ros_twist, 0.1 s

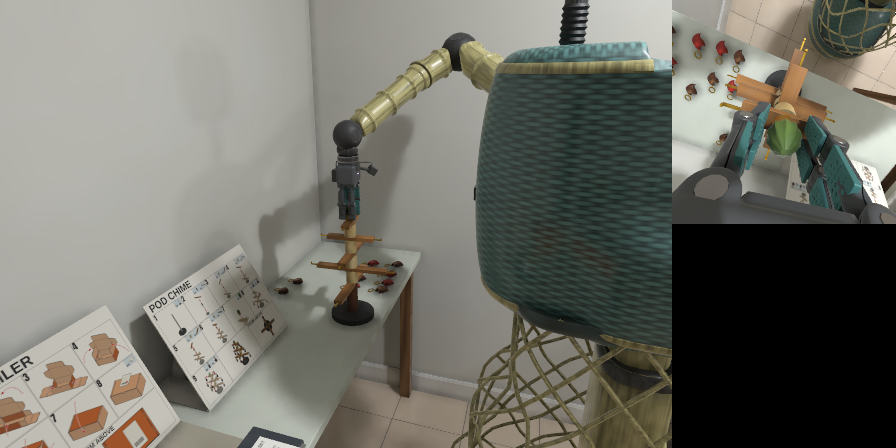R 611 -252 360, 0 1 -100, -16 99 2, 44. Base. Camera 49 1016 803, 41 -85 -33, -91 -42 -4

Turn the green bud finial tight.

twist: {linear: {x: 0.000, y: 0.000, z: 0.000}, angular: {x: 0.01, y: -0.05, z: 1.88}}
gripper: {position: 0.044}
cmd_vel: {linear: {x: 0.000, y: 0.000}, angular: {z: 0.00}}
